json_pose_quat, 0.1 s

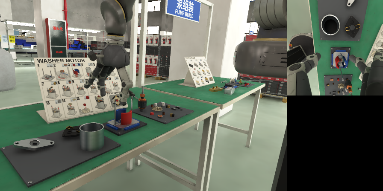R 546 106 157, 6 -1 -100, 94 -34 6, 90, tips 0 -58 176, 30 122 160, 0 56 178, -30 125 156. Base. Camera 184 688 328, 37 -90 -24, -92 -39 5
{"arm": {"position": [0.546, 0.106, 0.157], "rotation": [0.022, 0.817, 0.576, 0.018], "gripper": 0.090, "thumb": [0.000, -0.058, 0.176], "index": [0.030, 0.122, 0.160], "middle": [0.000, 0.056, 0.178], "ring": [-0.030, 0.125, 0.156]}, "base": [0.000, 0.000, 0.000]}

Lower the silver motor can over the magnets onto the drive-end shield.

{"arm": {"position": [0.551, 0.138, 0.157], "rotation": [0.019, 0.817, 0.576, 0.016], "gripper": 0.091, "index": [0.030, 0.125, 0.157]}}
